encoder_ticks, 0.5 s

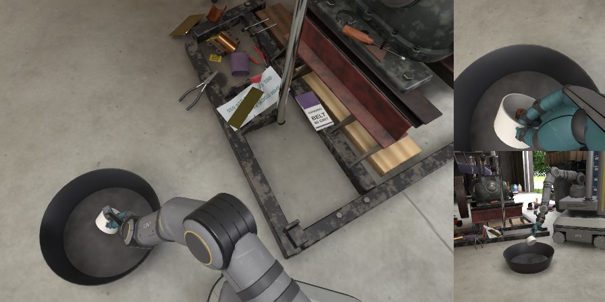R joints -52 71 20 86 -140 12 -130, 246 530 184, -33 77 -54, 75 -13 -65, 0, tips 15 41 103, 21 49 106, 4 58 104. Torso joints 25. Camera 90 177 1084, 46 10 -88, 26 -97 2
1461,2853,2272,3022,454,2190,566,0,15,41,103,21,49,106,4,58,104,25

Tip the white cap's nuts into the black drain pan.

1535,2880,2340,3015,418,2169,592,0,18,57,95,16,30,97,3,58,104,25
